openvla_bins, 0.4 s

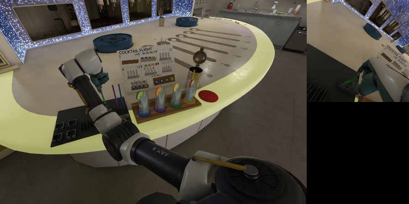R -277 -70 677, -1 74 67, -27 -65 71, 12, tips 15 28 124, 15 67 125, 6 43 74, -10 40 66, -22 39 59. Base. Head -35 41. Camera 595, 1 -74 -67

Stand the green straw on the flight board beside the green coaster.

128 129 128 128 128 128 21 128 131 128 128 124 128 128 128 128 128 128 128 128 128 128 128 128 128 128 128
